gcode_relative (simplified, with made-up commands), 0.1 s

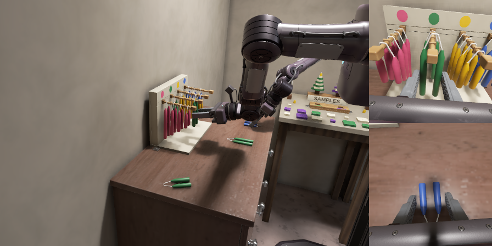R 416 -234 18, 51 4 -86, 8 -100 0, 53. L 604 34 124, 97 1 -23, 1 -100 0, 39. Base. Camera 301 953 501, 33 -86 -40, -93 -37 3

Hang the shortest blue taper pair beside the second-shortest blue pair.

T1 G91 G1 X-0.8 Y0.6 Z0.4 A0.0 B0.0 C0.0 S13.5
T2 G91 G1 X14.1 Y-0.6 Z0.3 A0.1 B-0.4 C0.1 S0.4
